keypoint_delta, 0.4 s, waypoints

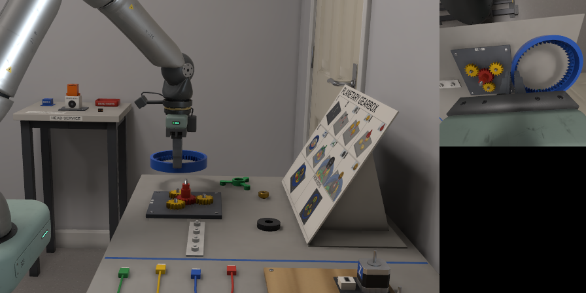R -95 340 1300, 0 100 0, -1 0 100, 7. Base. Camera 422, 0 22 97, 100 -2 0

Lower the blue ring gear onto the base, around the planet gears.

R529472347501500507500500495 B500500500
